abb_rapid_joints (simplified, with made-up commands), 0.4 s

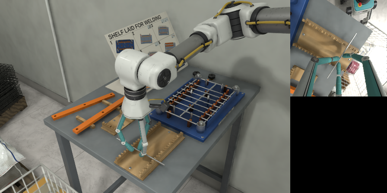R joints 50 70 -65 117 71 -84 -3, 475 -379 46, 0 0 -100, 67 75 0, 17, tips 0 -3 197, 18 11 200, -18 11 200. Torso joints 434. Base. Camera 468 233 640, -3 -84 -55, -100 5 -3
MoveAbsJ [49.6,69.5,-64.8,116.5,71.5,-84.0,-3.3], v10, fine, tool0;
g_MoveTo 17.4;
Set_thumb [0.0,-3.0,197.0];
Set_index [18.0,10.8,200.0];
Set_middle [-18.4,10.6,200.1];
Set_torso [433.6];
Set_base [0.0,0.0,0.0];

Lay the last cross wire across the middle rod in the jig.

MoveAbsJ [49.6,79.8,-62.4,121.8,76.9,-85.6,-7.0], v200, fine, tool0;
g_MoveTo 2.3;
Set_thumb [0.0,0.9,195.6];
Set_index [16.2,7.7,199.0];
Set_middle [-17.0,7.2,199.5];
Set_base [0.0,-0.1,0.0];
